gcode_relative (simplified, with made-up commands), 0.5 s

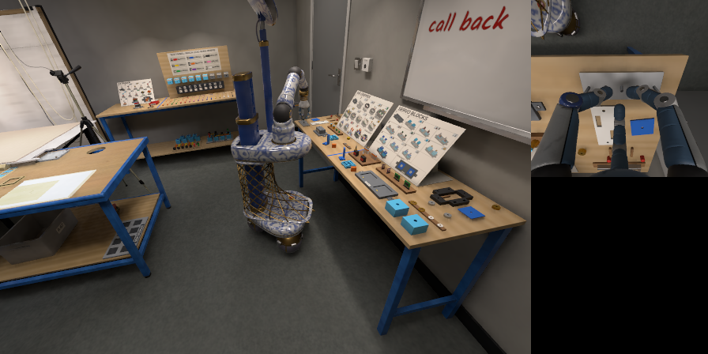R 121 586 774, -1 0 -100, 10 99 0, 24, tips 0 -20 146, 17 10 147, -17 10 147. Base. Camera 338 -1317 1392, -26 81 -53, 96 25 -9

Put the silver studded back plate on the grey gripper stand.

G91 G1 X0.4 Y4.0 Z-27.0 A0.4 B-0.1 C0.3 S9.8
M100 (thumb) 0.0 8.4 -0.7
M100 (index) -7.3 -4.4 -0.3
M100 (middle) 7.3 -4.4 -0.3
